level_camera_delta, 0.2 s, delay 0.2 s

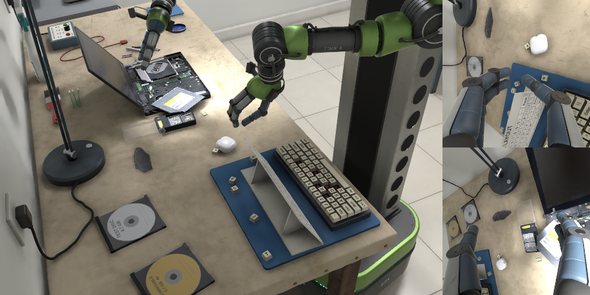R -264 602 1118, -42 83 -38, -18 33 93, 126, tips 0 -75 146, 12 74 147, -12 74 147. L 0 676 908, -56 83 -2, 75 51 42, 17, tips 0 18 145, 12 -16 146, -12 -17 146. Base. Camera 824, -5 64 76, 100 7 0

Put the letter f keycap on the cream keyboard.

R500500500500500500500 L485503499525469509503t500501500i500498500m500499500 B500500500
